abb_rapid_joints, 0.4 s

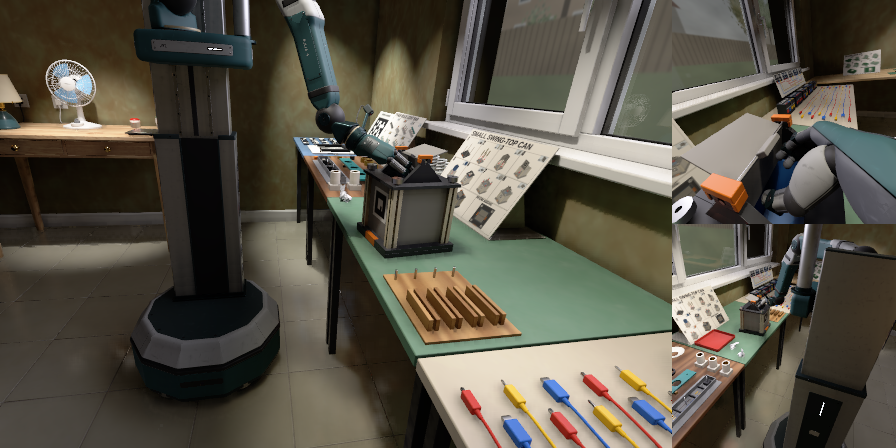R joints -53 80 81 -40 63, 442 578 895, -10 76 -64, 99 14 0, 41, tips 15 18 124, 24 75 125, 7 73 125. Torso joints 835. Base. Camera 1277 213 1095, -91 21 -36, 20 98 5
MoveAbsJ [-53.4,80.1,80.6,-40.0,63.2], vmax, fine, tool0;
g_MoveTo 41.4;
Set_thumb [14.9,17.8,124.2];
Set_index [24.0,75.4,125.5];
Set_middle [6.6,73.1,124.9];
Set_torso [834.6];
Set_base [0.0,0.0,0.0];

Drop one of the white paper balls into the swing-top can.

MoveAbsJ [-53.4,79.8,80.7,-39.6,63.4], vmax, fine, tool0;
g_MoveTo 46.9;
Set_thumb [15.0,18.0,124.2];
Set_index [24.1,75.5,125.5];
Set_middle [6.6,84.3,124.8];
Set_base [0.1,0.0,0.0];
